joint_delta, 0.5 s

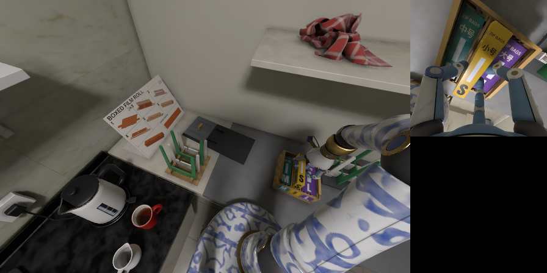R joints 21 19 2 114 3 47 71, 448 -119 930, 2 5 -100, -3 -100 -5, 29, tips 0 -29 146, 15 12 144, -15 12 144. Torso joints 507. Base. Camera 9 181 1525, 57 25 -78, 40 -92 0

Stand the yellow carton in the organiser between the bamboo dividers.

R500527498517502456495485t500509497i496495498m503494498 B500500500
